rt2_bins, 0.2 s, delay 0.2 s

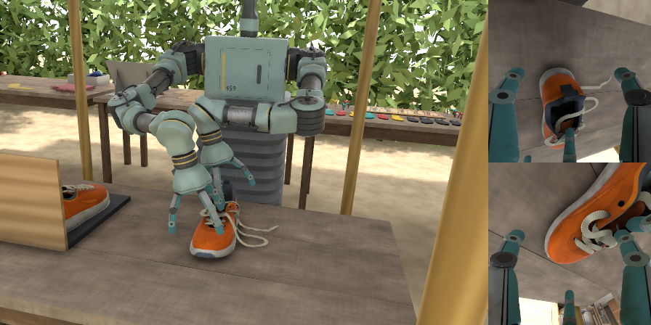R 575 -25 78, -1 29 -96, -18 94 29, 142, tips 0 -82 147, 71 41 147, -71 41 147. L 393 0 87, 1 29 -96, -51 83 25, 142, tips 0 82 146, 71 -41 147, -71 -41 147. Base. Camera 1448 172 535, -94 -11 -32, -13 99 5

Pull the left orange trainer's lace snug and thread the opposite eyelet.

0 129 128 123 128 128 128 0 128 128 128 128 128 128 128 128 128 128 129 123 128 128 128 0 128 128 128 128 128 128 128 128 128 128 128 128
